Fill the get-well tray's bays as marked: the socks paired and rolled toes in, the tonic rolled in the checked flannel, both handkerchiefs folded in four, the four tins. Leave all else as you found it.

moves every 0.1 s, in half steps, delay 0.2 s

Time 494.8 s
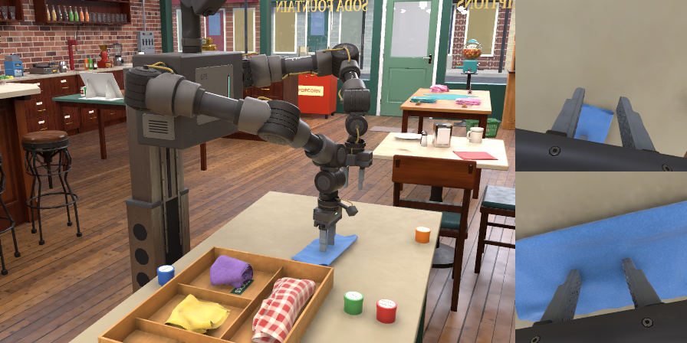C516 R554667614499600500449500414051e514563583 L581633663500600500588500453040e578529713

hold
hold
hold
hold
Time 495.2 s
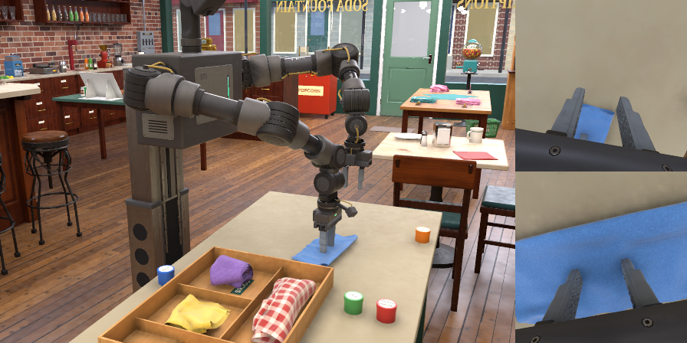C516 R554668614500600500449500414048e514564583 L581633663500600500588500453040e578529713

R499506498500500500490
R499506498501500502490
R499504498501500502490
R500504500500500500496
hold
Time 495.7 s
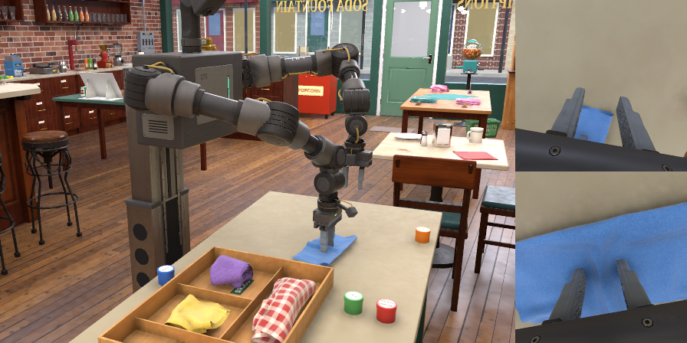C516 R554668614500600500449500414038e514564583 L581633663500600500588500453040e578529713

hold
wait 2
R497502500500500500490
R497502500500500500490
R500504500
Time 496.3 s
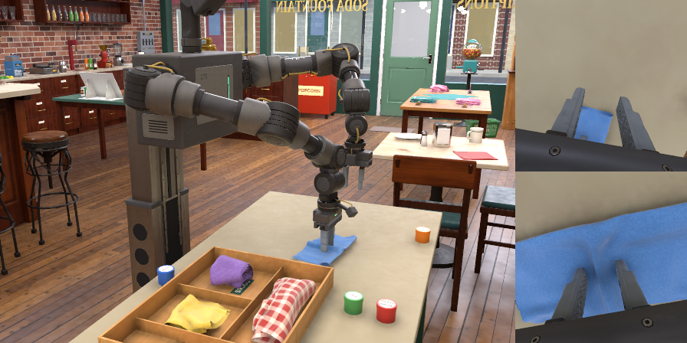C516 R554668614500600500449500414028e514564583 L581633663500600500588500453040e578529713

hold
R500504500500500500490
R500504500500500500490
R500502500501500502490
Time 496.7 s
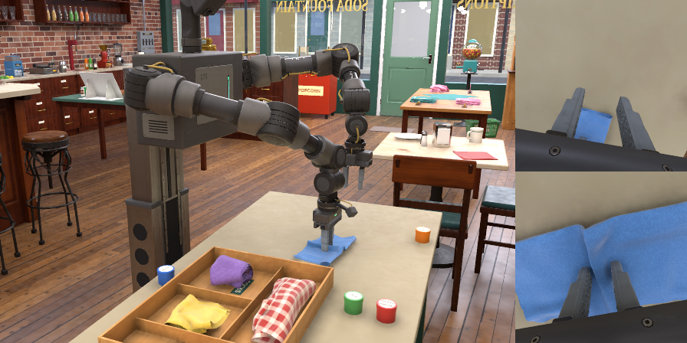C516 R554668614500600500449500414025e514564583 L581633663500600500588500453040e578529713

R499504498
R499504498500500500503
hold
R499504498500500500491
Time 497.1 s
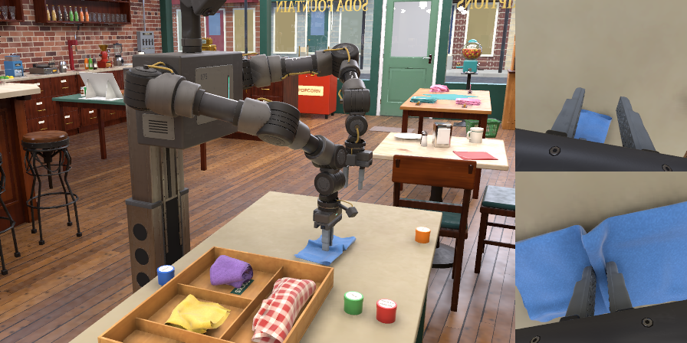C516 R554668614500600500449500414018e514564583 L581633663500600500588500453040e578529713

hold
hold
hold
R500502500500500500495
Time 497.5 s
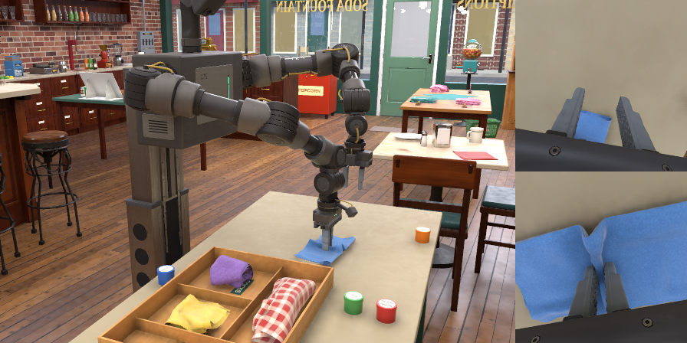C516 R554668614500600500449500414011e514564583 L581633663500600500588500453040e578529713

R500504500500500500495
R500504500500500500495
R499502498500500500495
R498504501
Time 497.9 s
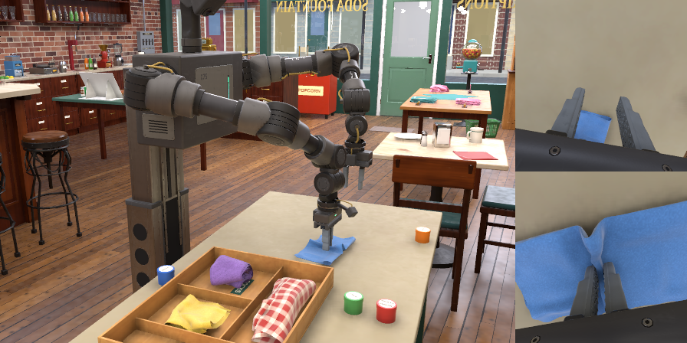C516 R554668614500600500449500414009e514564583 L581633663500600500588500453040e578529713

hold
R498504501
hold
hold
